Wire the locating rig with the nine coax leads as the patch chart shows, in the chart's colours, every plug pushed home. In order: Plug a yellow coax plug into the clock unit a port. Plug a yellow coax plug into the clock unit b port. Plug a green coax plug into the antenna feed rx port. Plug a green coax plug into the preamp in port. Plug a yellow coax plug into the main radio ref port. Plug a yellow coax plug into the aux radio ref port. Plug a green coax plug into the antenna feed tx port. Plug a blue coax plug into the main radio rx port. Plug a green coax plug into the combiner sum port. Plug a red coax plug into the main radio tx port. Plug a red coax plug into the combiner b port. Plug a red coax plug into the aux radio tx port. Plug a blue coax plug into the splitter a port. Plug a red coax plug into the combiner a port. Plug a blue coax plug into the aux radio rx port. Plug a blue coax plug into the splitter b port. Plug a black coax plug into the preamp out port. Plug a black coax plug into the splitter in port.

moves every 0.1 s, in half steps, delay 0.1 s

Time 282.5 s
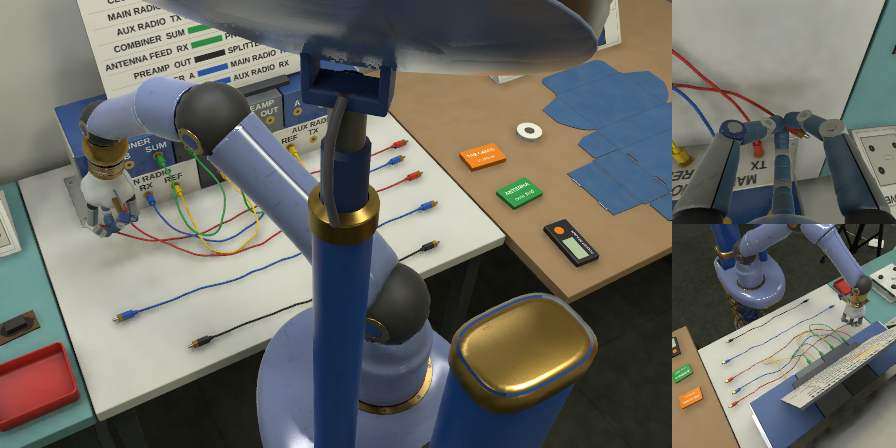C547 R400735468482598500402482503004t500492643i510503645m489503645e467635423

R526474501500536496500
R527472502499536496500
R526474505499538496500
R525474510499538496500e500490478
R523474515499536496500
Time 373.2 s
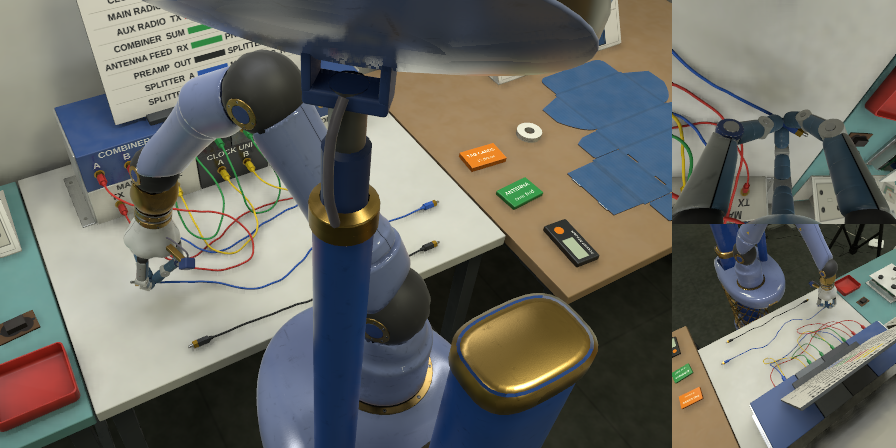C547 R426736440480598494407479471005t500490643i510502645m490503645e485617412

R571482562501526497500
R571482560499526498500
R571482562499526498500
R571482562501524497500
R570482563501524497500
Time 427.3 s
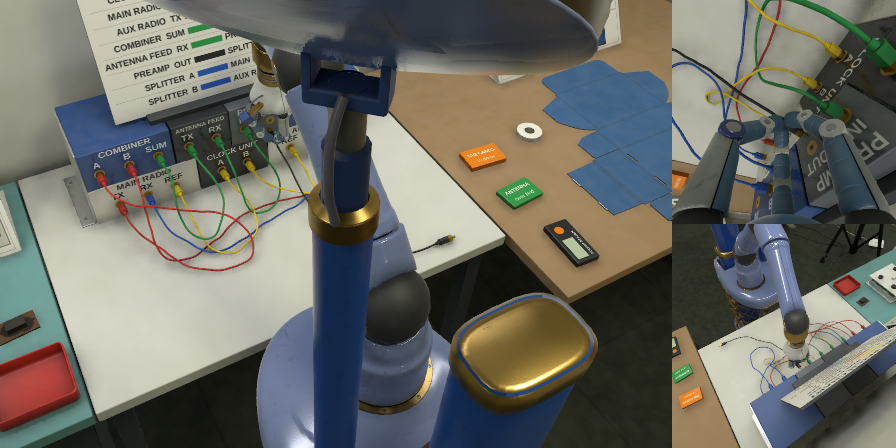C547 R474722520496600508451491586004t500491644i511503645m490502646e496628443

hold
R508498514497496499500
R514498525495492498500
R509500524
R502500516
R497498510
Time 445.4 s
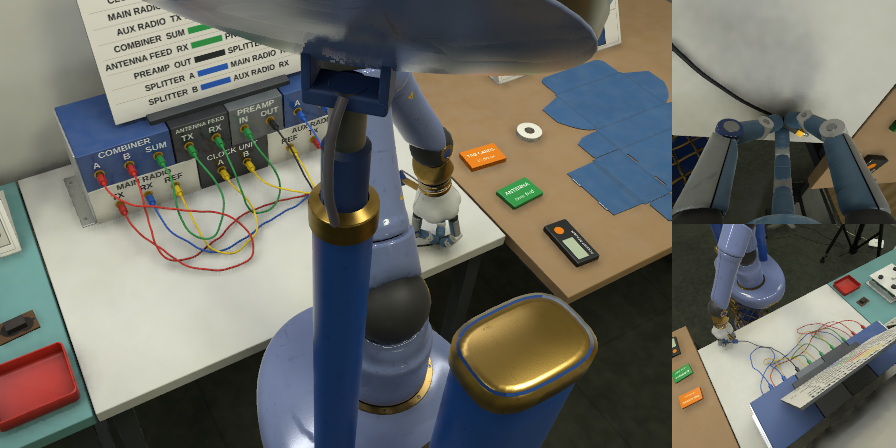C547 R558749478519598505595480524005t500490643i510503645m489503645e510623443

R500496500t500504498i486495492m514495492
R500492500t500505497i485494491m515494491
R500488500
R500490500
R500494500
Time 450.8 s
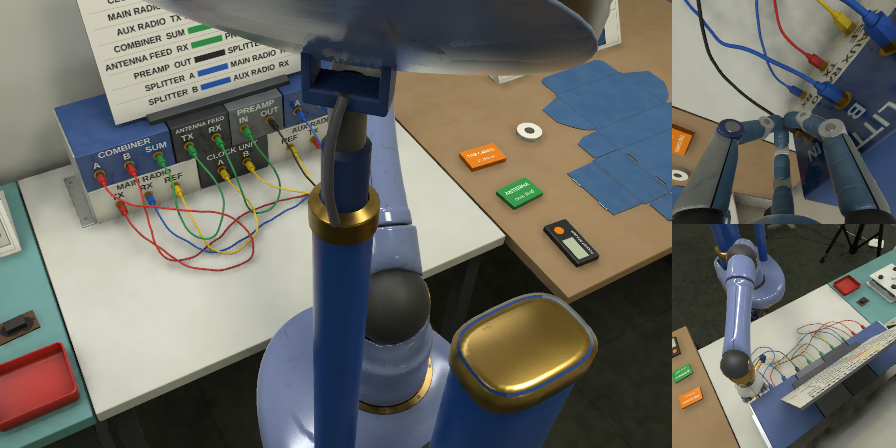C547 R514721548496600506450493586005t500490644i510502645m490502645e515646464

R498492505505500502500
R498492505505500502500
R497492503
R497496503503500501500t500507496i484496491m516496491
R497496503
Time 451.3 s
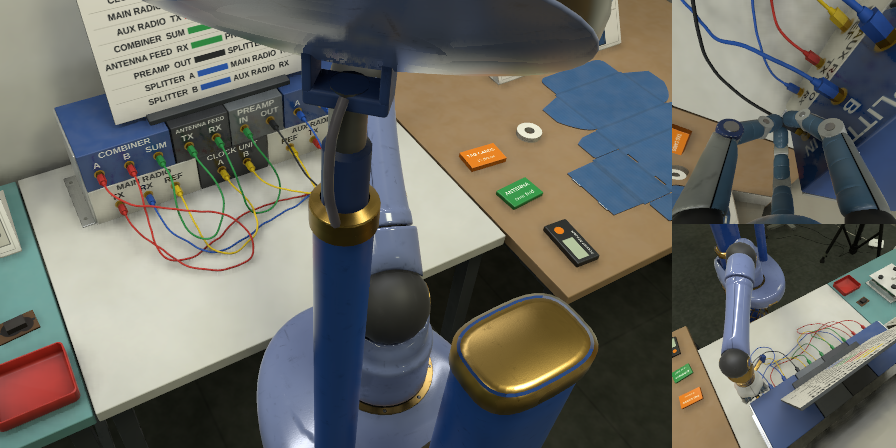C547 R514720549495600508451490586005t500489644i511501645m490501645e515645464

hold
hold
R496494506508500505500
R495494508516500509500t500506497i485497492m514496492
R493490509519500510500t500506498i486498493m514497493e500468478
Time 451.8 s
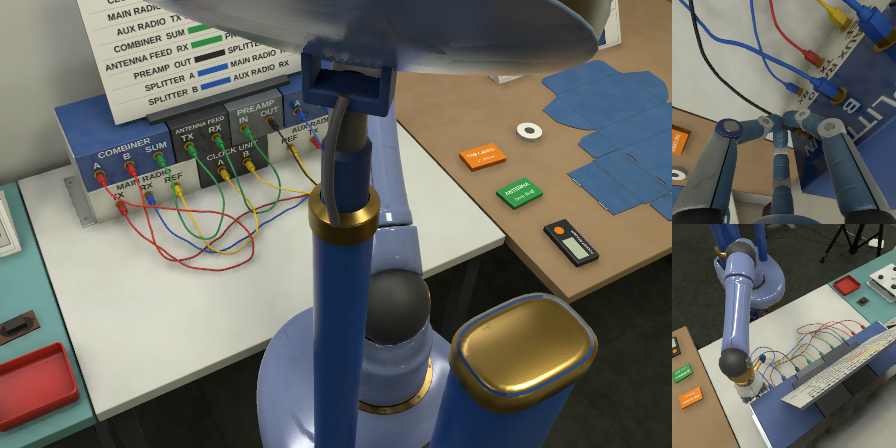C547 R514720549494599510451488586006t500489644i511500645m490501645e516644463

R492490512519500510500m513498493e501470480
R492488512519500510500i486499493
R495490508517500511500i489501495m510500495
R497488508514500509500m506500497
R496488506514500508500m506500498
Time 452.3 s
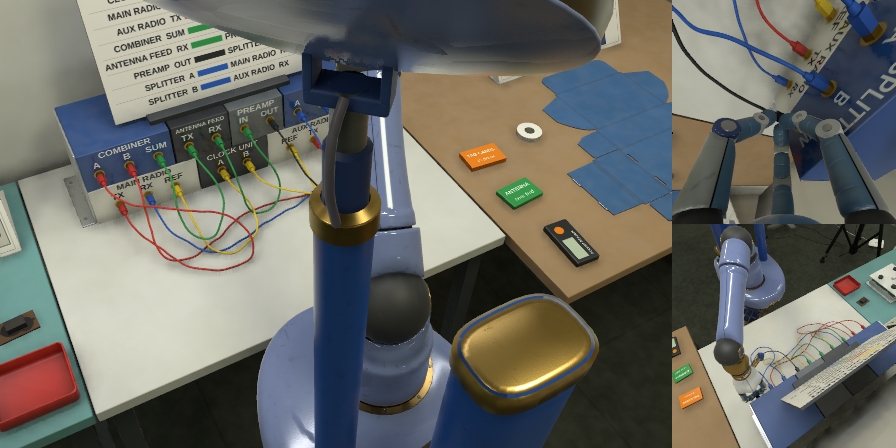C547 R513719550486596524452472583005t500481648i507499643m495499642e517636458

R494488507516500507500i492500497
R493488509516500507500
R492488512514500508500
R492492512512500508500
R491494514511502506500
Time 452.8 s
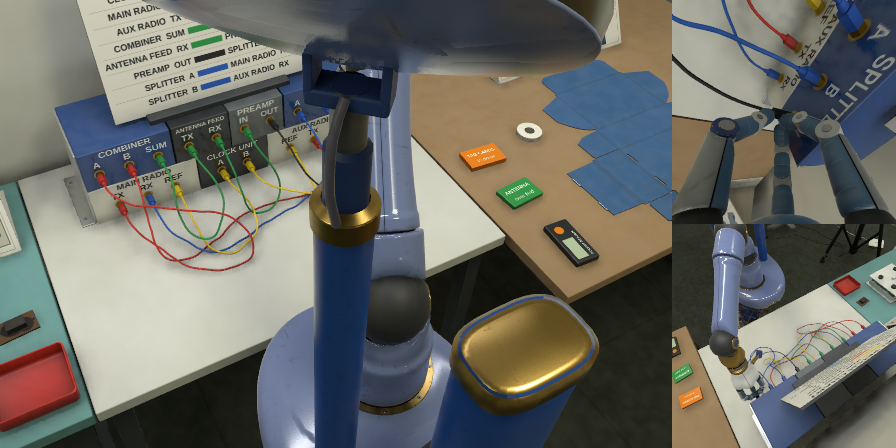C547 R513716551481592534454460579006t500478649i506499644m495500643e520631453

R491498514508500505500t500512495i495501498m504501499
R489498517508500505500t500510496i499503500m501503500
hold
R492500514505500502500t500514495i498502499
Rm501500499
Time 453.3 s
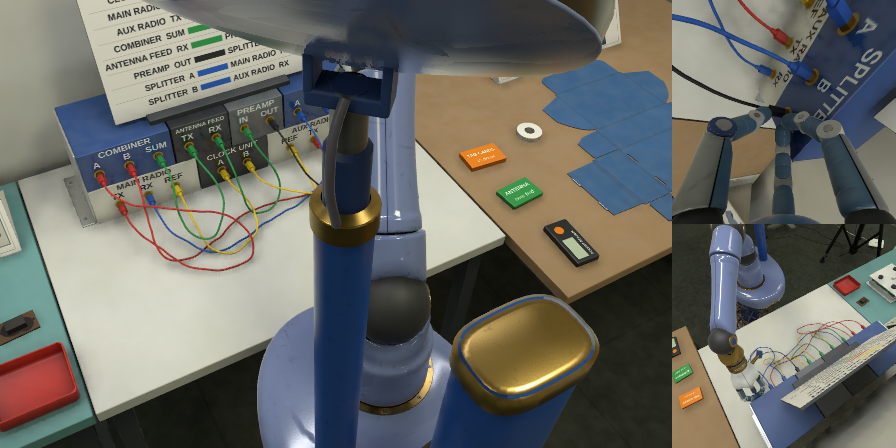C547 R512714552477589539456455578011t500474649i507502644m494503644e521630452

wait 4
Ri497500499m503500500
hold
hold
hold
R499494503
R505486490t500512496i501502500m498502500
R514474475t500500497i512509502m487508502
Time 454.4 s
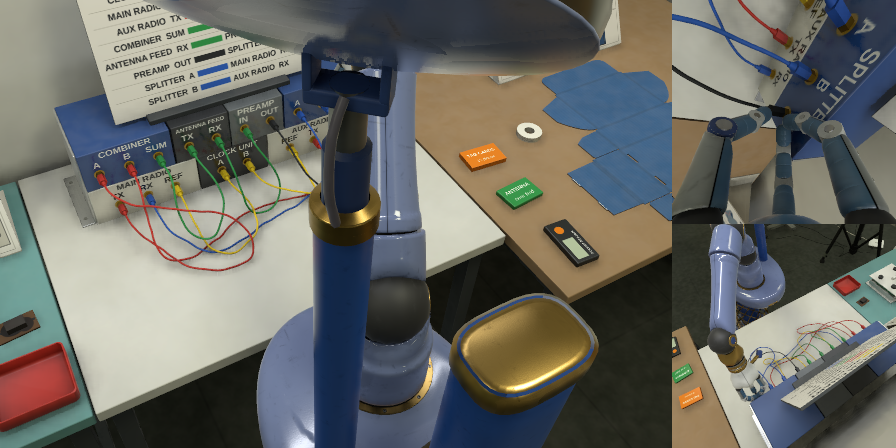C547 R512714552477589540456454577007t500480648i507503644m494503644e522629452

R523468459t500481500i522514502m476514502
R530464445t500479501i523513502m477514502
R537464436
R541464428
R541466428
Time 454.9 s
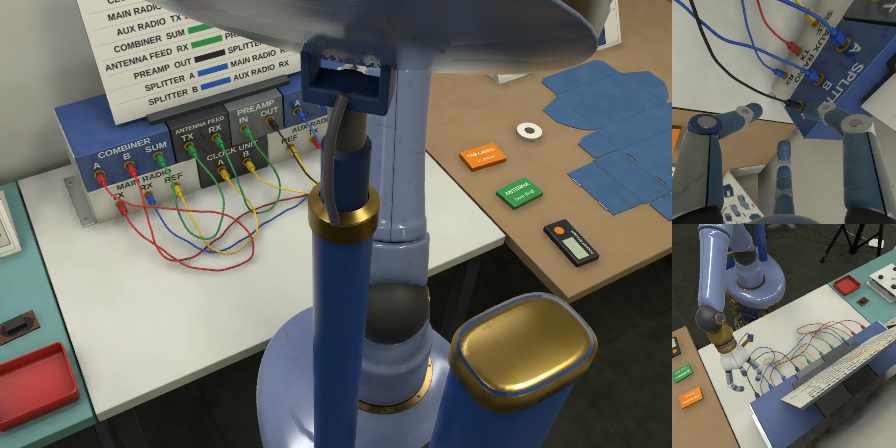C547 R520705538477588541456453576056t500463647i531517647m469518647e525619440

R540468431498500501500i501501500
R537470436
R530476450
R517484467
R509494484
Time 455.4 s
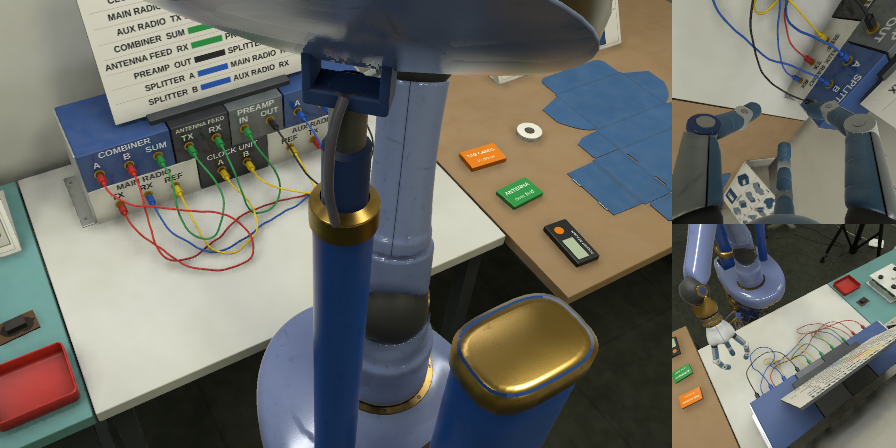C547 R529697522477588541456453576059t500462647i533519647m468519647e529610423

hold
hold
hold
hold
hold
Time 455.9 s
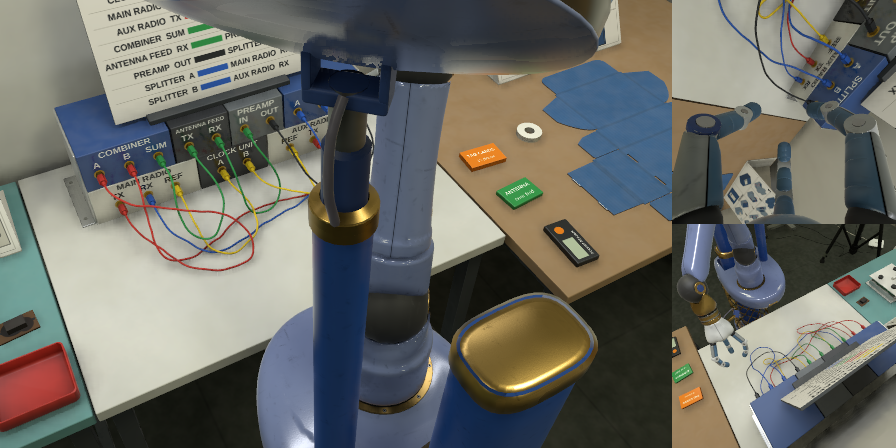C547 R530697521477588541456453577059t500462647i533519647m468519647e529610423

hold
hold
hold
hold
hold
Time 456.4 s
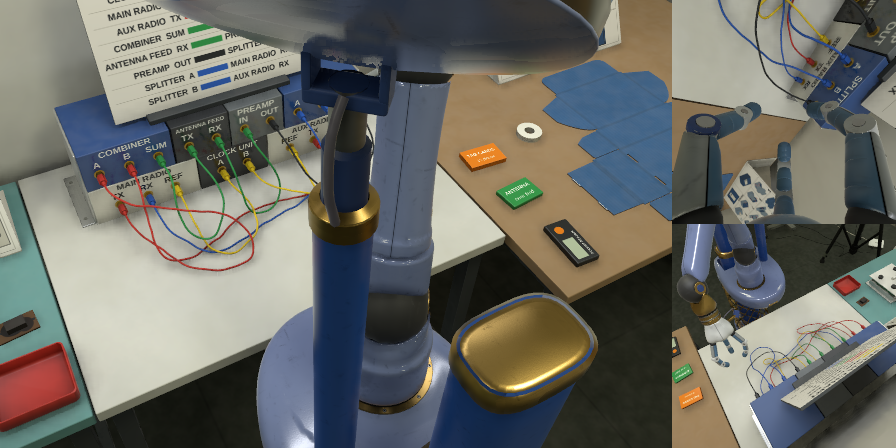C547 R530697521477588541456453577059t500462647i533519647m468519647e529610423

done
